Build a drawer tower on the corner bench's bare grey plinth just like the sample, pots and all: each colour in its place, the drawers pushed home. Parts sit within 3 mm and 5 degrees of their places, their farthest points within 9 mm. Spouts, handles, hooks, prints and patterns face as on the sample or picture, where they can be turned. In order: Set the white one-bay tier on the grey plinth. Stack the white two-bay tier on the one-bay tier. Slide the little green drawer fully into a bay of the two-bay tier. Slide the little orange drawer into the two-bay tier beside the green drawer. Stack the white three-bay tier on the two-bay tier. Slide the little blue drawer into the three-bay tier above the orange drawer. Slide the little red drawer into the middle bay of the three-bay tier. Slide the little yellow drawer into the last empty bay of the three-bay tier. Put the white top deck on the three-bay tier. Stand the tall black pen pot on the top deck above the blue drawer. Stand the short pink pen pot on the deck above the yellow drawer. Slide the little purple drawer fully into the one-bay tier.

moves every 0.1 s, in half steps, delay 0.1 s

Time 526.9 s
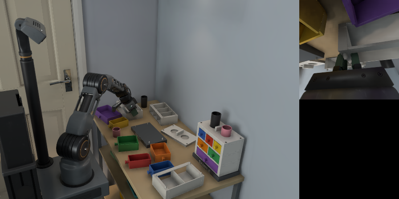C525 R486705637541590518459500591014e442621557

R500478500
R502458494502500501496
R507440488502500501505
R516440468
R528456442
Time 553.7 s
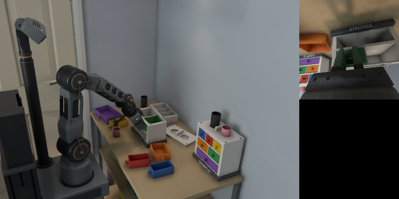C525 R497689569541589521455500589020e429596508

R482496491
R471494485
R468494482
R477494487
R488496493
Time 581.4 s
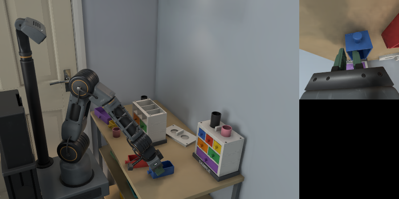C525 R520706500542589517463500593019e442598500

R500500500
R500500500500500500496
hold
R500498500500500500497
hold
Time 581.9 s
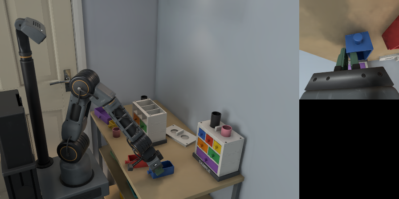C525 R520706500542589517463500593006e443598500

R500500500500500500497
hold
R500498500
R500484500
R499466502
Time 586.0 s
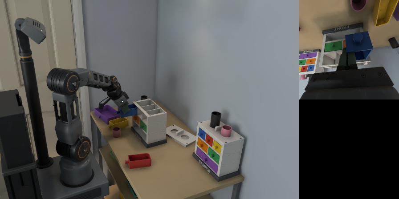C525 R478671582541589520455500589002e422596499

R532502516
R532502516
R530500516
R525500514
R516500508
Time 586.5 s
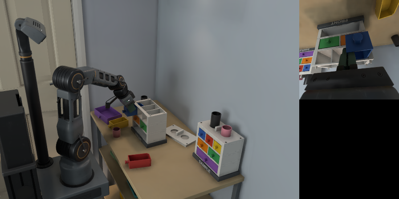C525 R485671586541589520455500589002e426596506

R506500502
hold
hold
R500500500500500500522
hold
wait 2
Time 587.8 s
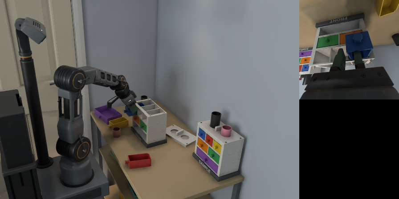C525 R487671586541589521455500589024e427596507

R491468495
R491464495
R484474496
R473490498
R454506498
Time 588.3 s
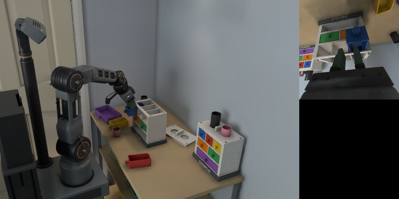C525 R485665585541589521455500589024e425596504

R433516496
R435528497501500498500
R456542498
R479550499
R492546499
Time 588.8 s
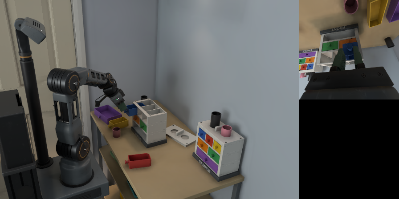C525 R471670585542588521455500589024e423596500

R503532503
R514512507
R524496511
R527490512
R530492516500500500495
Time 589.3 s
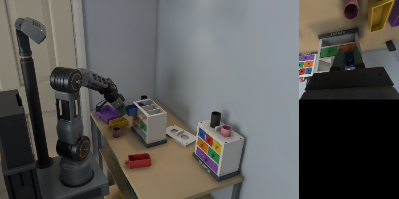C525 R473676586542588521455500589024e424596504

R530494516
R532498516
R532500516
R529502515
R523500513500500500495
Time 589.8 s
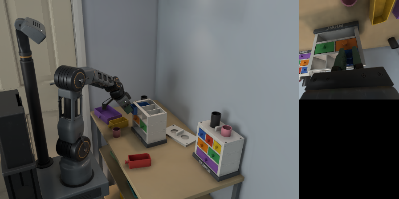C525 R480675590542589521455500589019e427596509

R518500509
R516500508500500500495
R511500506500500500504
hold
R504500501
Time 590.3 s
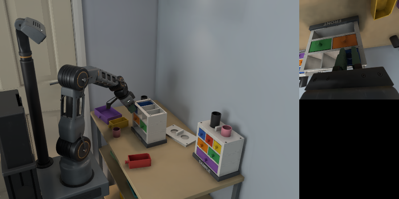C525 R485675592541589520455500589016e429597513

hold
R494498498
R484496492
R473494486
R468492482
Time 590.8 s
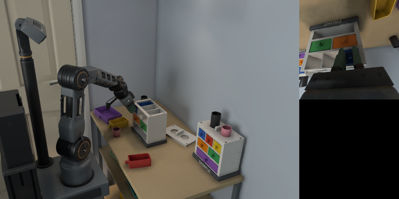C525 R484675592541589521455500589020e428597512

R475494486
R488498493
hold
R500500500
hold
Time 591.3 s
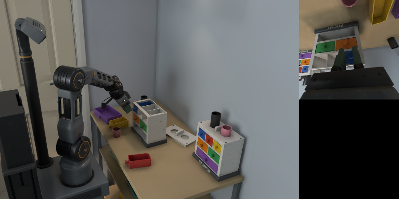C525 R479674589541589520455500589020e426596508

R501502492500502500504
R504506478499502504500
R507512452497504507500
R513520424495508513500
R517528404492510516500
R518530394491510518500
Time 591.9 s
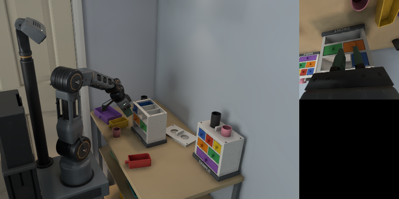C525 R480676580538591518458500591024e424596503

R517530391490510520500
R518530389490510520500
R518532389490510520500
R519532387492512521500
R518530389493512519500
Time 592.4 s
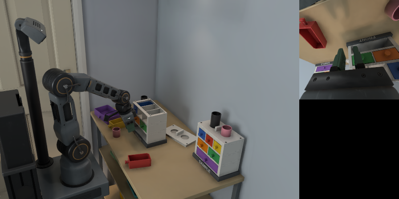C525 R485684552522597508466500594024e418597497

R518530389492510521500
R519530392492510521500
R518528396493510519500
R515524414494508515500
R510516438494506511500
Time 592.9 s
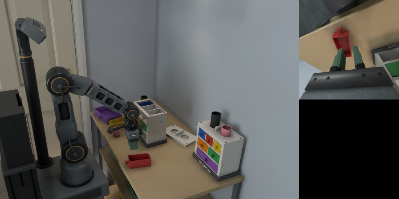C525 R489692524505600502475499597024e418596501

R508510462495504507500
hold
hold
R500500500
hold
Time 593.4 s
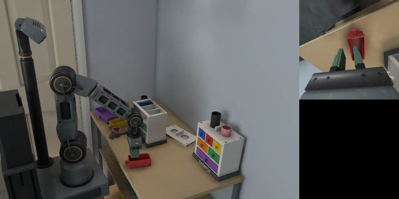C525 R490694515499600500478500598024e422596502

R500506500
R500516500
R500528500
R500538500
R500540500
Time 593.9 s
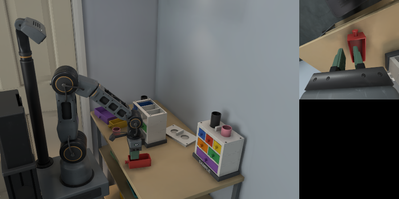C525 R490697515499600500478500598024e424596503

R500538500
R500534500500500500495
R502528501
R500520500
hold
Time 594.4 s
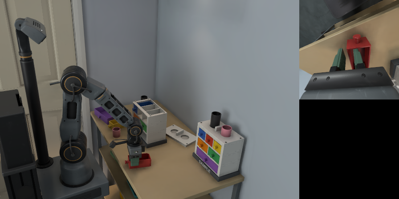C525 R490707515499600500478500598024e432597504

hold
R500500500500500500495
hold
R500500500500500500496
hold
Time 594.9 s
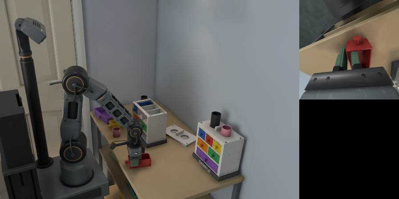C525 R490708515499600500478500598014e433597505

R500500500500500500497
hold
R500500500500500500497
R500492500
R500480500
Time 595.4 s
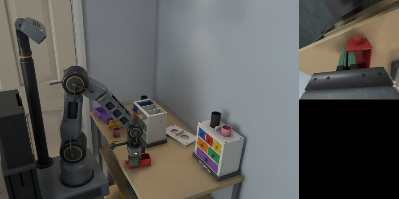C525 R490708515499600500478500598003e433597505

R499464504
R495454513500498500500
R486450533500496500505
R475452555500492500500
R465454570500490500500
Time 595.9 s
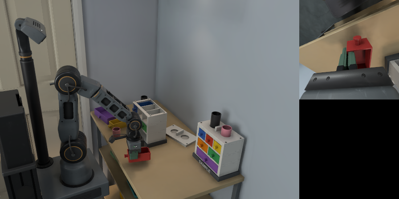C525 R489699518500600500477500597002e424596503

R462452580502488501500
R461452582502488501500
R461452582502486501500
R461452582502488501500
R462450584501488503500
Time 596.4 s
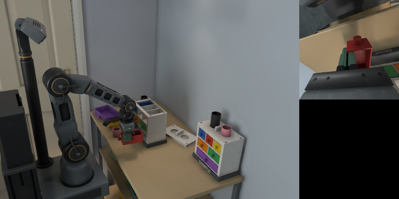C525 R480687538500600499467501594002e416597498

R465452583499488502500
R469454582500488500500
R482462572502490501500
R499472555502492501500
R513486539
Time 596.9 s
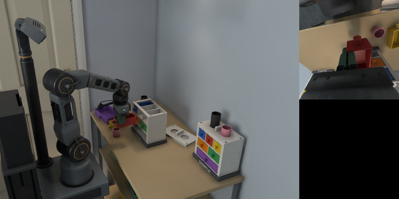C525 R472674558500600499458501591002e420596498

R523494525500498500500
R520498514
R511500504
R504500500
hold
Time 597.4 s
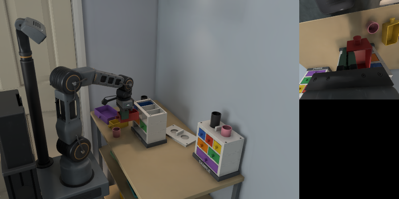C525 R475673564500600499456501590002e424596503

hold
R507500505
R516502508
R524502511
R526502512
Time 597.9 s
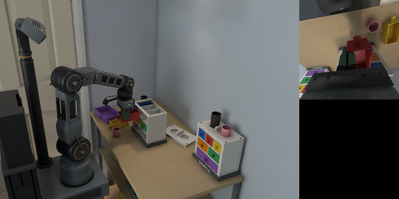C525 R477673565500600499456501590002e425596504

R525502514
R529502515
R532502516
R536502518
R535502520
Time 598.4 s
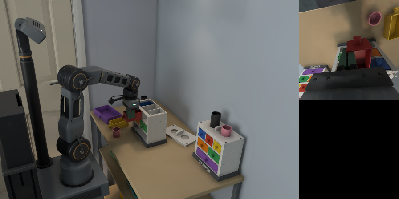C525 R484673569499600499455501589002e430597510

R534502517500500500500
R532500516
R527500514
R516502508
R507502503
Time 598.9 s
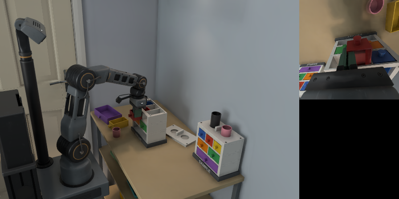C525 R492674573499600499455500589002e436598515

hold
R500500500
R500500500500500500522
hold
hold
hold
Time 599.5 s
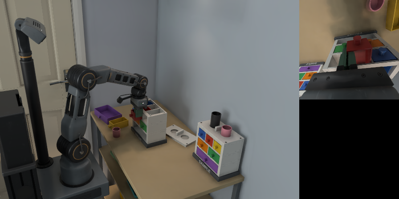C525 R493674573499600499455500589004e437598516

hold
hold
R500498500
R500486500
R500474500
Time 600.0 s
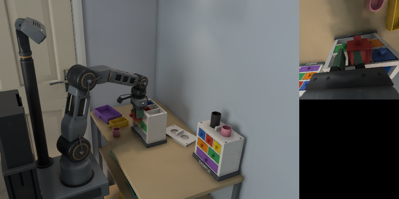C525 R493674573499600499455500589024e437598516

R500468500
R498468499
R490480498501500496500
R477494498505500491500
R460500498509500482500
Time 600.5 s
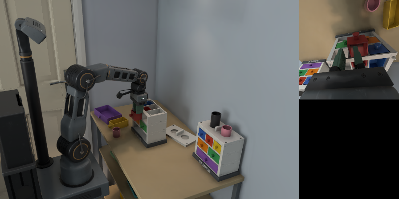C525 R493667573500600500455500589024e435598514

R448500498514500475500
R444500496514500475500
R450506496512500479500
R467524498507500486500
R483540500503500491500
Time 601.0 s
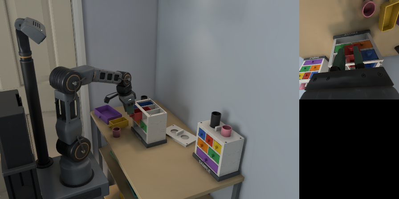C525 R480668573519598510455500589024e423596501

R496546500
R502538501
R511520504
R522502510
R529490515
